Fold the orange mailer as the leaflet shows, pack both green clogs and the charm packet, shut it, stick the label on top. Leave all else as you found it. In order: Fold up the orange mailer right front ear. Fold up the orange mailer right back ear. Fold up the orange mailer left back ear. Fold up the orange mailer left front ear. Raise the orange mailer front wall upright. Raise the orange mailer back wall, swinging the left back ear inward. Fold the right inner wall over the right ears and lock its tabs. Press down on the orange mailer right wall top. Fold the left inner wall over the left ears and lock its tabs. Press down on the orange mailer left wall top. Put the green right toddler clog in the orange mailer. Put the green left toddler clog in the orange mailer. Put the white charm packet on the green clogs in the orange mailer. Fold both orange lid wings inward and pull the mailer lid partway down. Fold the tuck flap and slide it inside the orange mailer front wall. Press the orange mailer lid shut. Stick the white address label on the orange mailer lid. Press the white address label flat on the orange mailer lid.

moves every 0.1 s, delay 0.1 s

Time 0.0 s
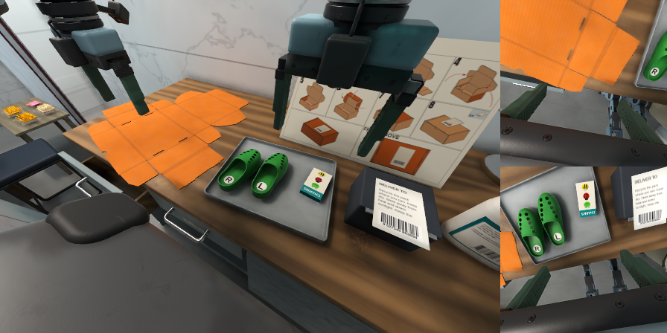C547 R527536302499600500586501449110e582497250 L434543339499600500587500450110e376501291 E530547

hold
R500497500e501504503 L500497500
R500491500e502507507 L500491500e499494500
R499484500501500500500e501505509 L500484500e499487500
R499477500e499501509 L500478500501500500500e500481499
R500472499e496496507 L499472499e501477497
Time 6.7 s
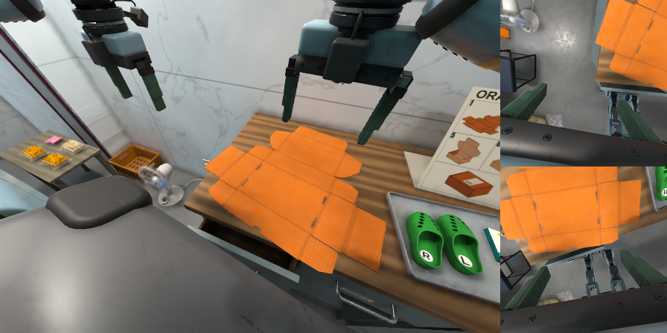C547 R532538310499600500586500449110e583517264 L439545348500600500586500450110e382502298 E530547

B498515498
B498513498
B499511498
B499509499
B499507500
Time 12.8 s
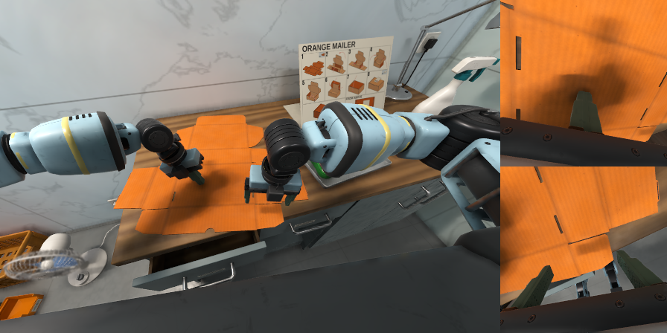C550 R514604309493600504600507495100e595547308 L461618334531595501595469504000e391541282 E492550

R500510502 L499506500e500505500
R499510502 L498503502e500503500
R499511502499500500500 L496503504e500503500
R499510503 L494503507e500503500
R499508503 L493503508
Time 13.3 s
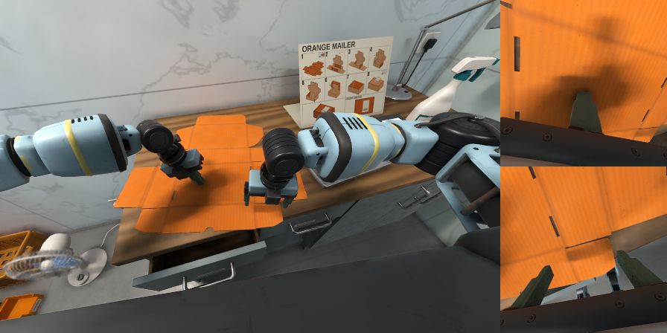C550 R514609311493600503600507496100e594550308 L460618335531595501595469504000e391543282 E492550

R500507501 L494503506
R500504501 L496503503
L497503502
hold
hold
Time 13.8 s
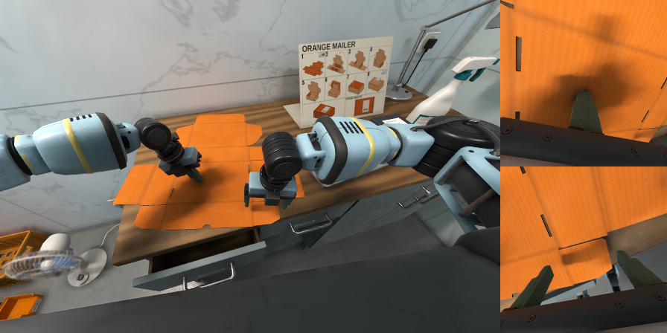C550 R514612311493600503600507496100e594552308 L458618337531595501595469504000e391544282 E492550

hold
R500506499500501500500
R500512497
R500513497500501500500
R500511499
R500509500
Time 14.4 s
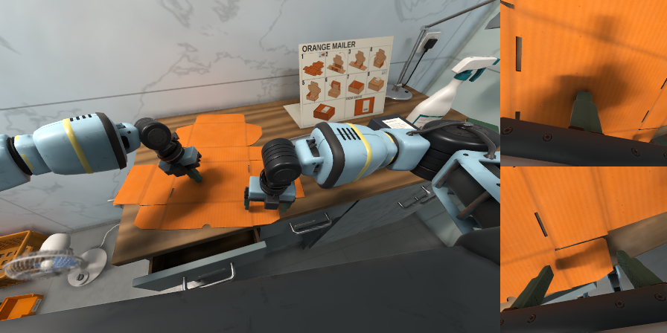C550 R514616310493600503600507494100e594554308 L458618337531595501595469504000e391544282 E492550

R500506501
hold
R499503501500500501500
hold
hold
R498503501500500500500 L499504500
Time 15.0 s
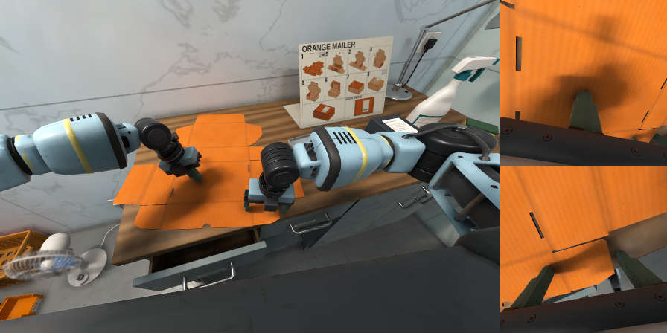C550 R514618310494600503600506494100e593555308 L458618337531595501595469504000e391544282 E492550

R497502501 L499505500
R494502501
R492502501501500501500
R492502501 L499505500500500500500
R493501500499500502500
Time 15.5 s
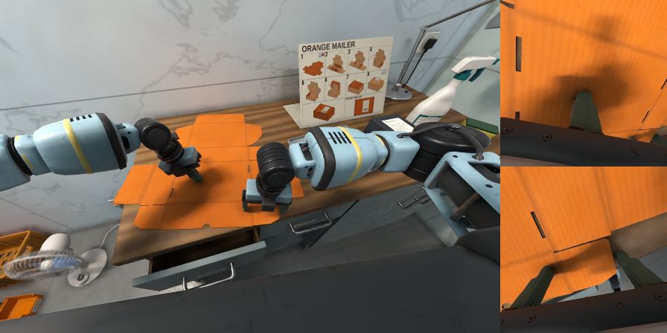C550 R512618310496600503600504494101e591555309 L458619338531595502595469504000e391544282 E492550

R494501500496499502500
R495500500493497502500
R496499499489496502500
R496497499486495502500
R496495498485493504500
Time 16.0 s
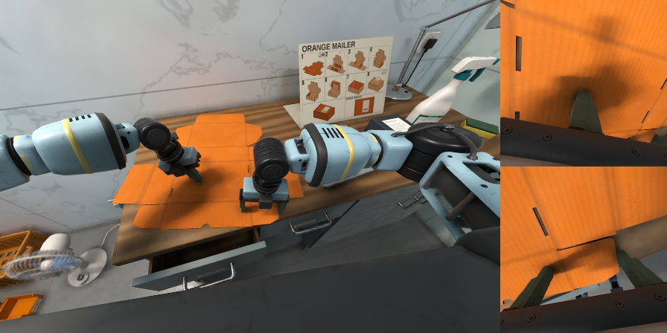C550 R511618310496600492600504497101e589556309 L458618338531595502595469504000e391544282 E492550

R497492498487491507500e503500499
R497489499492494510500
R497487501497498513500
R496485501499500515500
R495483502500501516500
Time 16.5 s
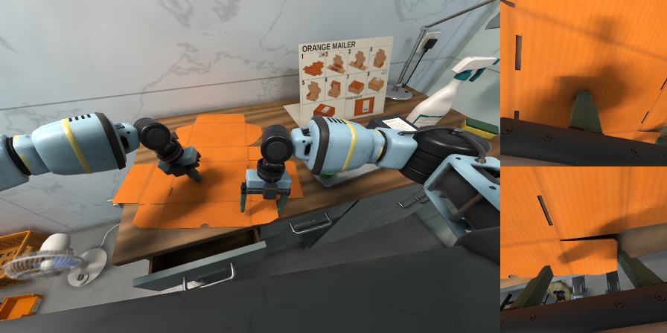C550 R510614308485595473598517505101e594557307 L458618338531595502595469504000e391544282 E492550

R494483501500501517500
R494484501501501518500
R493486501502502518500
R492488502503503517500 L502505498
R490490502502503517500
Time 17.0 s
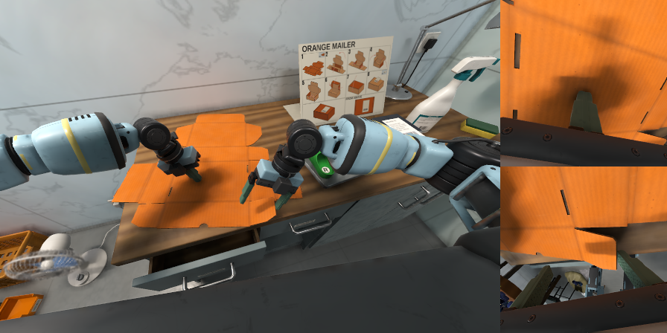C550 R509605309457587475589545503101e606560301 L457618338531595502595469504000e391544282 E492550

R489492501502502517489
R489492499505503516500
R488490498507506515483
R486491498507507510500e506501495
R483493499507506505486
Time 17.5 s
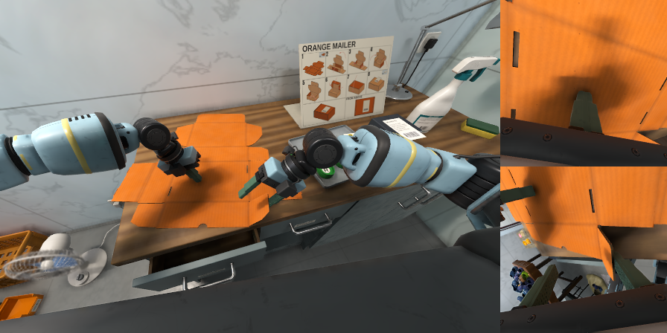C550 R504600308433573486574567502077e614564294 L458618338531595502595469504000e391544282 E492550

R480498499507506499500
R478504499506506495497
R475509500506506491500
R475513500506505488500
R477516500504502486500
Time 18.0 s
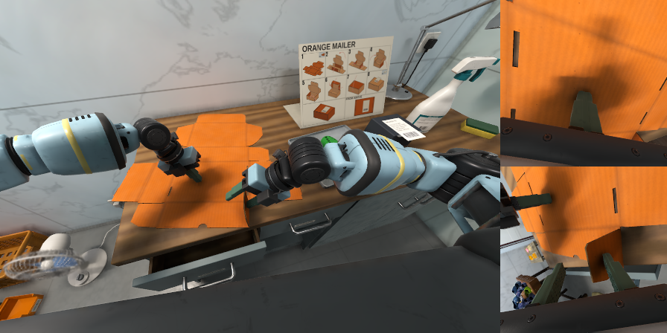C550 R493600308436577503577564502060e604564301 L458619338531595502595469504000e391544282 E492550

R482520499502501485500
R486522500501500485500e461496513
R490522500500500487500e467496509
R495514500500500492500
hold
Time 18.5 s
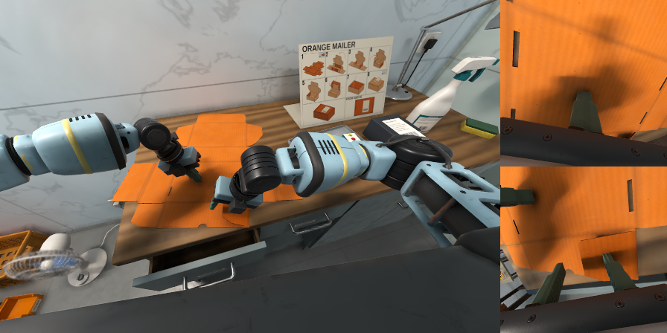C550 R483611308459591508591541502060e582563309 L458619338531595502595469504000e391544282 E492550

R500501500
hold
hold
R501499501
R503492501500500501500
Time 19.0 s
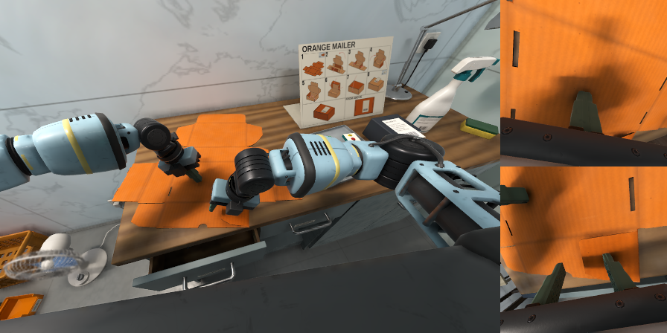C550 R483612308461592508592539503060e581563310 L458619338531595502595469504000e391544282 E492550

R507485501500500502500
R512481501500500503500
R517480501
R521480501499500500500
R524479502499499498500
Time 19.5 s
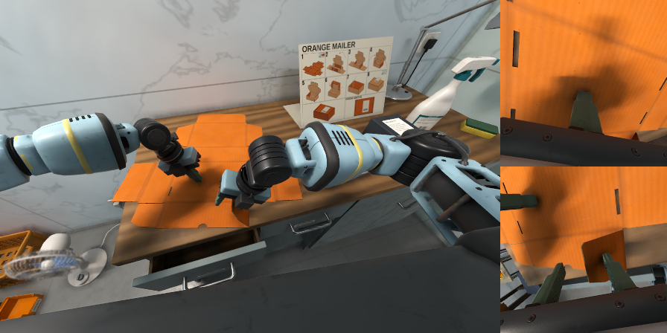C550 R489603308458590508591542503060e587560309 L458619338531595502595469504000e391544282 E492550

R531476505499498495500
R538476510498498493540e525477494
R533487525498498492500e520481495
R523499541498498492500
R514505550498498493500
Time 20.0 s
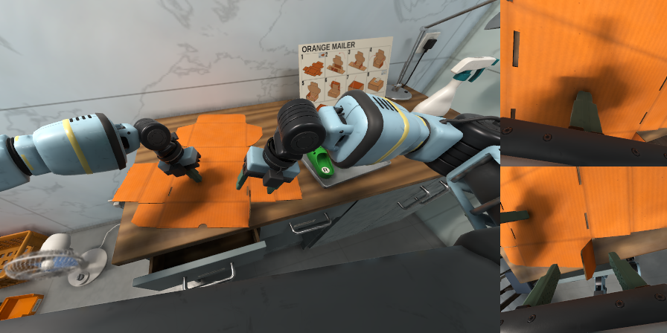C550 R506593316468595504595532504084e599550306 L458619338531595502595469504000e391544282 E492550

R510506552499498494500
R508507552499498495500
R508508552499498494500
R507510551499498494500e476496509
R506512551499499494500e472497509
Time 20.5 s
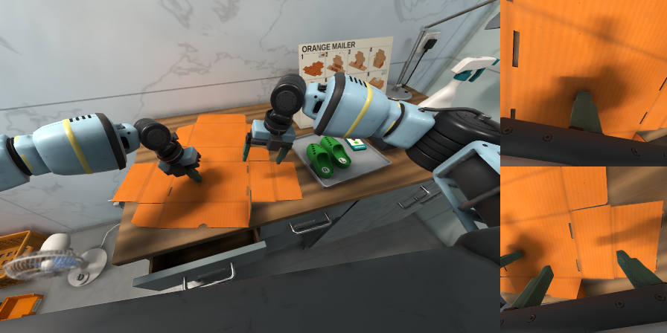C550 R512597344478598499597522508100e593549309 L458619338531595502595469504000e391544282 E492550

R506516550500499494500e468500508
R504522546500498494500e463503507
R499530535499498494500
R495534522500498494500
R493529512501499495500
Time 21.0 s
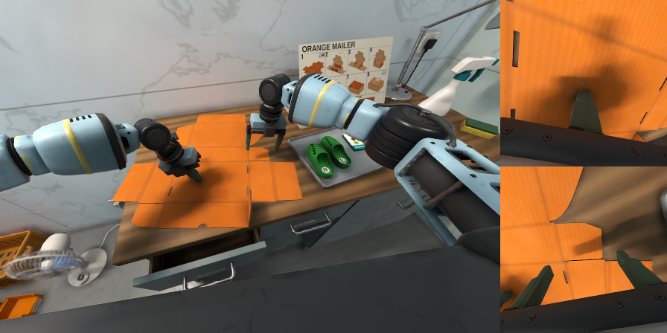C550 R514609367489599496599511510100e575550313 L458619338531595502595469504000e391544282 E492550

R494521506500500497500
R496514503
R499511501
R500509500
R500506500
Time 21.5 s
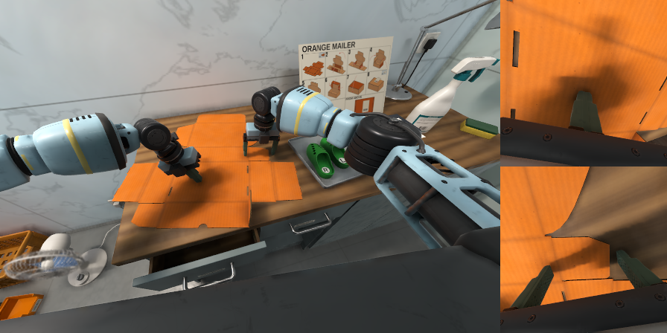C550 R512618369493600496599507511100e565555313 L458619338531595502595469504000e391544282 E492550

hold
hold
R499504497500501500500
R498503495500503499500
R496503495
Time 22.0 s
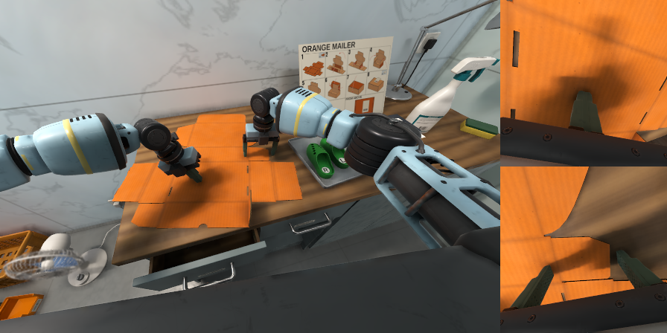C550 R512618369495600497599505510100e565555313 L458619338531595502595469504000e391544282 E492550

R494502497
R492502498
R492502498
R494502499503501502500
R495501500507503502500
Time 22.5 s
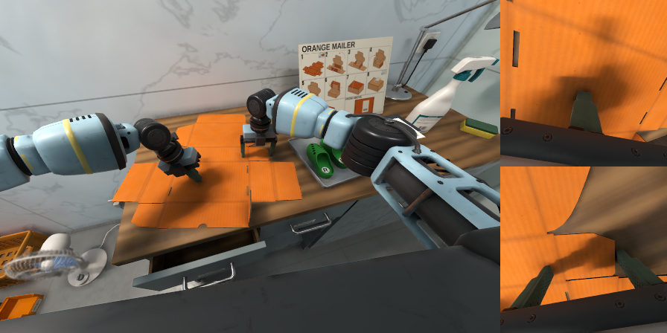C550 R510618368496600498600504508100e563555313 L458619338531595502595469504000e391544282 E492550

R497499501511504502500e519496501
R497498502514505502500
R497495502514507504500
R497493503512509507500
R496490502507506511500
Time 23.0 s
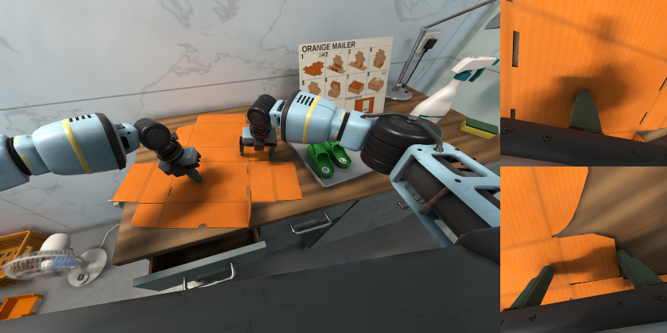C550 R509617369494597521600506499101e573554313 L458619338531595502595469504000e391544282 E492550

R496487500502502514500
R495485499500499516500
R494485498499498516500
R493484498499499517500
R492484498498499517500
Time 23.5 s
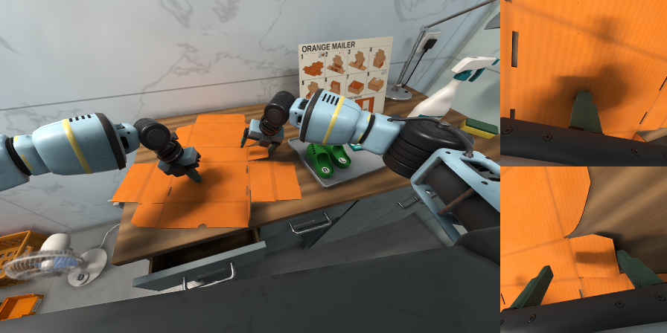C550 R509609370470592526595531498101e585555310 L458619338531595502595469504000e391544282 E492550

R491486498497497517500e514505495
R490488498496496517500
R489491498496497517500
R488494499497498516489
R489492501498499516500
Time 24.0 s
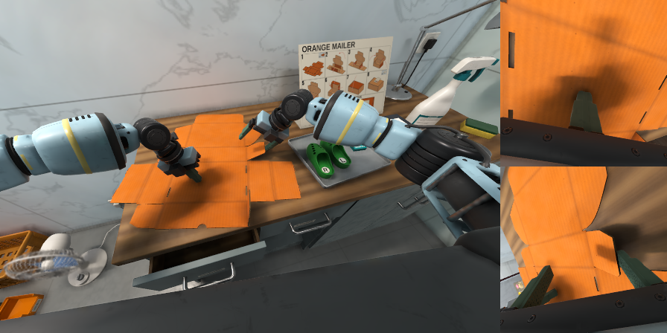C550 R506603369444581520582557500098e593559307 L458619338531595502595469504000e391544282 E492550

R488490502498499514484
R486492502498499510500
R483494501498498505486
R481499500498498499500
R478503500498499494497
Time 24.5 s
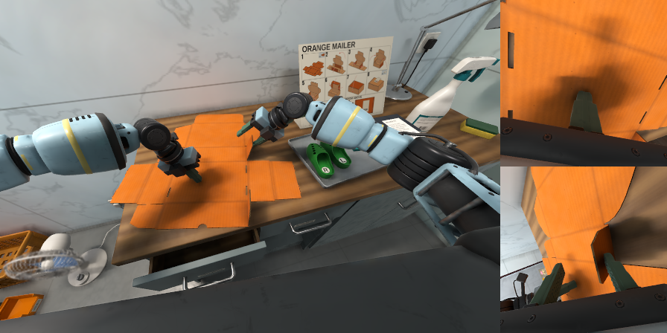C550 R498599370431571515571570500062e592563307 L458619338531595502595469504000e391544282 E492550

R475510500498498490500
R474514500498497488500
R477518500497498486500
R481521501498499484500e458488506
R486524501499500485500e461491503
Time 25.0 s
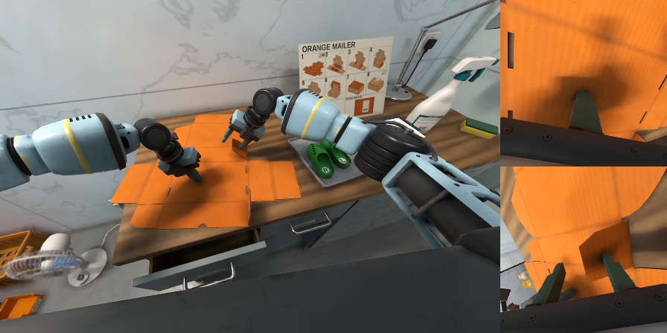C550 R485605369447584509585553499059e573559312 L458619338531595502595469504000e391544282 E492550

R490524501500500487500
R495516501501500492500
hold
hold
hold
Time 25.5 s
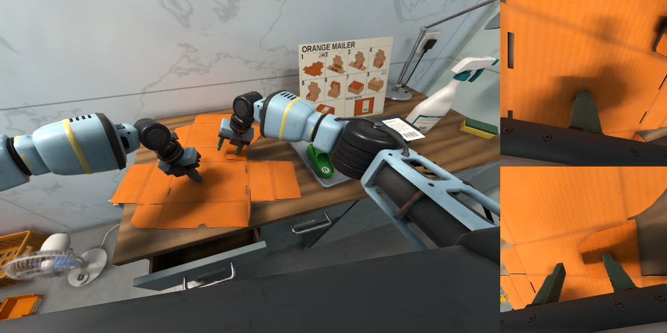C550 R481613370462592509592538500059e558557312 L458619338531595502595469504000e391544282 E492550

hold
R500500500
R503492500499500502500
R507483501499500503500
R513479501500500503500
R516480500500499502460
R511483499501495500460
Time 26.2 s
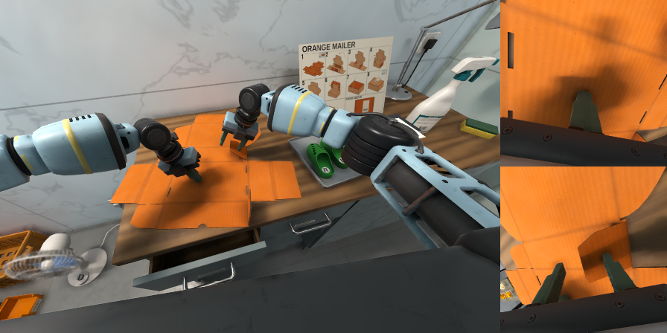C550 R485606369459591509591541500060e564555313 L458619338531595502595469504000e391544282 E492550

R504486497502491499460
R500486494502487497460 L502501500
R500485493502484496470 L501496500500500500540
R501487491503483495500 L498489501500501501540
R502491489503483495500e498489501 L493482502499501502540e500484500
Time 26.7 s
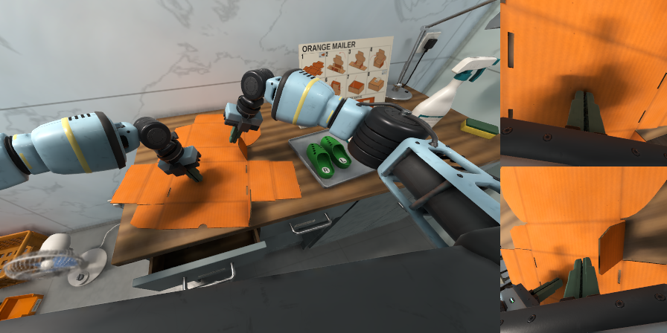C550 R487597366462592503590537522000e566551313 L458617337531595502595469504010e391543282 E492550

R501496487503483496500 L485479506499502504540
R502500486503483496500 L477481511500503505540
R503504485503483495500 L472488518500503505540e500502500
R502504483503483495500 L471494522499503505539e502521502
R503505482503483495500 L479498515e502520502
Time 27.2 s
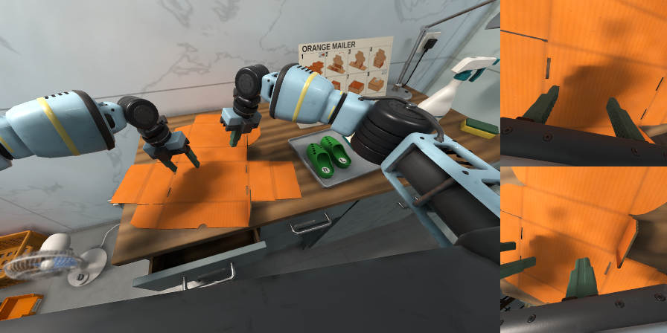C550 R488596359470595498581527552000e566548314 L447608344523597500597477500082e391538282 E492550

R503506483502484496500 Le500508500
R502503489501490498500 L499499501501500501500
hold
hold
L500501500
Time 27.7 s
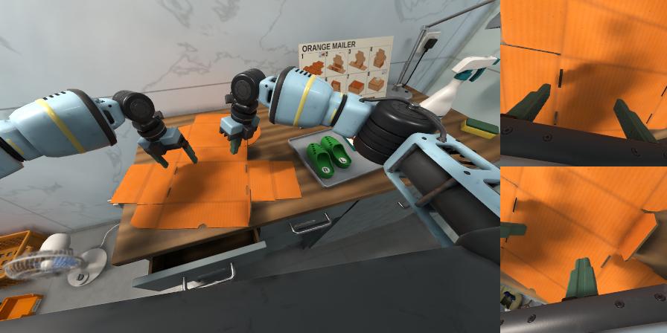C550 R489597353475597495571521567000e567548314 L443607347521598499598479499100e391543282 E492550

R500501500
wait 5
L499499500
L497497501501500501500
L494494502501499502500
L492491502502499503500
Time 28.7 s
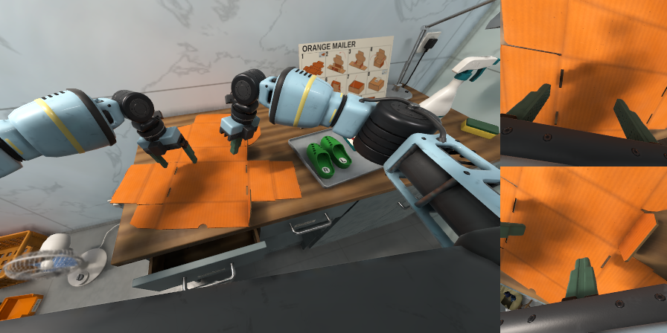C550 R489598353475597495571522567000e567548314 L443607347520598500598480499100e391542282 E492550

L490488503503499504500
L489485503503498505500e497484497
L487483503504498506500e497482497
L484480503505498506500e494481493
L482478502505498507500e495481494
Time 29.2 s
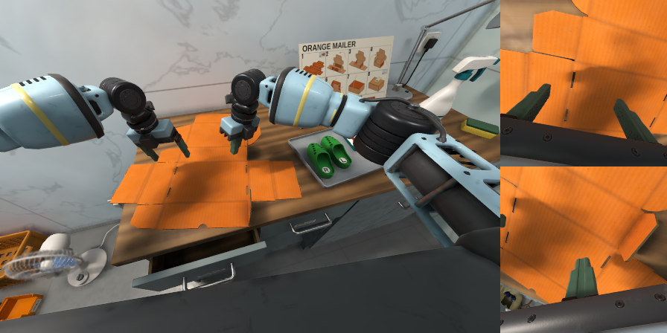C550 R489598353475597495571522567000e567548314 L437600348512599506599488501100e389535280 E492550

R500501500 L480475503505497508500e495479492
L478474502505496508500e495477491
L477470501507496508500e494474489
L475469499507495509500e493476486
L473465499508494509500e494474485
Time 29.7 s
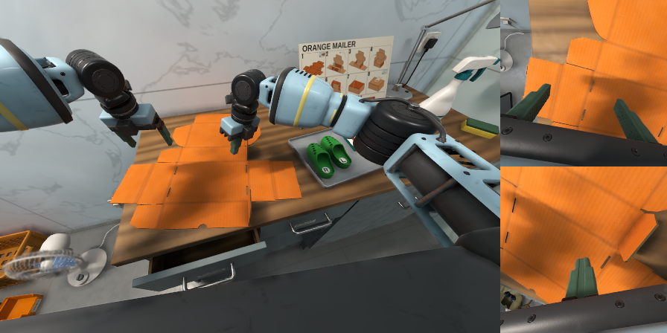C550 R489598353475597495571522567000e567548314 L425585350497598517600502506100e386523275 E492550

L472465497508494509500e493474482
L472464494508494509500e493475480
L471461493509493508500e493474477
L469462490509493508500e493476476
L468461487509493508500e492477473
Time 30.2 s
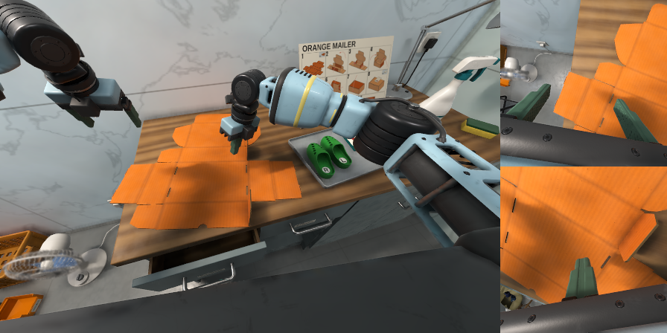C550 R489598353475597495571522567000e567548314 L410565348478592532597516520100e381509264 E492550

L468464484508492507500e492479471
L466466481508492507500e492482469
L465468477507493506500e490486466
L463472473505493505500e489491464
L463477470503494504500e488495463
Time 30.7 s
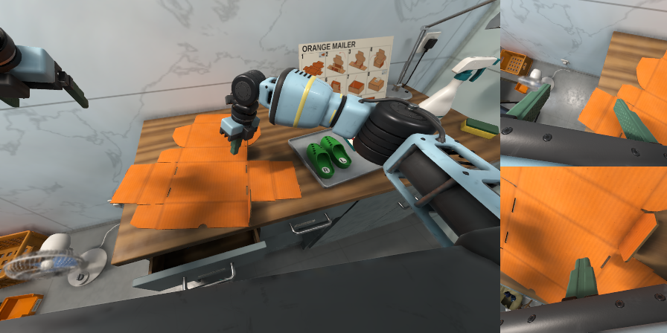C550 R489598353475597495571522567000e567548314 L391546338461582542590524536100e376499247 E492550

L464485468502496502500e487501462
L466489467501497500500e486505462
L469497466499497499500e486511464
L473501467498499498500e487515466
L479507469498501497500e487520469
